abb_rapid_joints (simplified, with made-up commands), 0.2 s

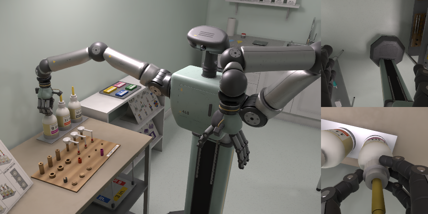R joints -30 117 -30 52 -46 55 49, 308 -836 175, 0 0 -100, 89 46 0, 35, tips 0 -24 144, 23 16 145, 0 29 147, -23 17 145. L joints 163 34 -133 113 -78 54 -119, 425 234 420, 0 0 -100, 0 -100 0, 126, tips 0 76 145, 23 -74 147, 0 -74 147, -23 -74 147. Torso joints 713. Base. Camera 1174 481 940, -75 -49 -44, -56 82 5
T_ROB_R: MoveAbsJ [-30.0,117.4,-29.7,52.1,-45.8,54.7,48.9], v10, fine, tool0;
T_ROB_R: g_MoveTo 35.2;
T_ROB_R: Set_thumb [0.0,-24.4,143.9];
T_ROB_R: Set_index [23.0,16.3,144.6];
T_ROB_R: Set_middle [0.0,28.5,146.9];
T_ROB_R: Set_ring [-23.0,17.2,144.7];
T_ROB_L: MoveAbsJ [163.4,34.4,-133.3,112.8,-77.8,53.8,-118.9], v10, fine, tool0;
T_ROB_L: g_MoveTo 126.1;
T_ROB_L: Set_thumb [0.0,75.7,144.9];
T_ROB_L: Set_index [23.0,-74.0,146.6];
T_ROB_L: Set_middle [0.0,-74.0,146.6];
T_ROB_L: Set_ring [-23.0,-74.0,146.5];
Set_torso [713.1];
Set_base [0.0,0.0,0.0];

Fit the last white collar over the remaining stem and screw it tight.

T_ROB_R: MoveAbsJ [-32.3,115.1,-22.3,47.8,-55.5,52.5,69.6], v150, fine, tool0;
T_ROB_R: g_MoveTo 20.6;
T_ROB_R: Set_thumb [0.0,-6.1,137.2];
T_ROB_R: Set_index [23.0,13.0,143.7];
T_ROB_R: Set_middle [0.0,9.5,141.8];
T_ROB_R: Set_ring [-23.0,12.4,143.5];
T_ROB_L: MoveAbsJ [163.4,34.3,-133.2,112.8,-77.8,53.8,-118.9], v10, fine, tool0;
